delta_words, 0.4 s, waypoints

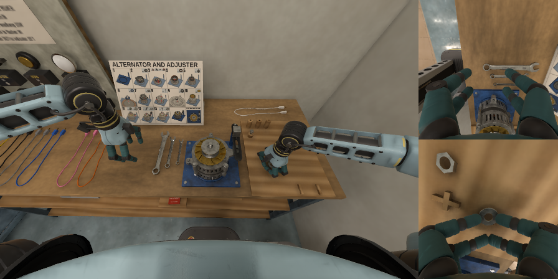R 248 570 264, -2 100 0, 38 1 -93, 18, tips 19 -17 109, 19 18 109, -19 6 108, -19 -6 108. L -258 412 254, 0 100 0, 1 0 100, 55, tips 19 35 132, 19 -36 131, -19 -35 131, -19 35 131. Base. Head 0 54. Camera 576, 0 81 58, 100 0 0

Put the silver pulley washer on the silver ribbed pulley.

R left 61 up 127 away 3 tipaway 0 close 15t500503498i500496498m500497498r500502499 L right 0 close 1t500501500i500500500m500500500r500500500 B500500500 E500500
